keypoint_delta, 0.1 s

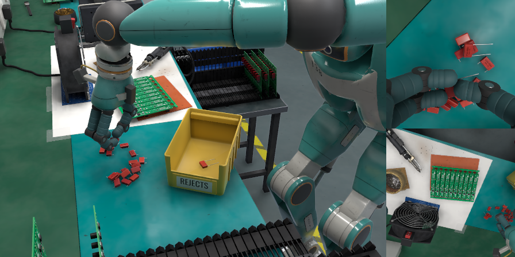R -66 201 927, 0 100 0, 56 0 -83, 126, tips 0 -75 146, 12 74 147, -12 74 147. L -154 490 652, -13 99 0, 49 7 87, 1, tips 0 12 129, 12 -2 129, -12 -10 131. Camera 539, 0 58 82, 100 0 0

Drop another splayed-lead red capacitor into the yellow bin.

R500500500 L514473498501500497508501504t500496498i500500500m500507497
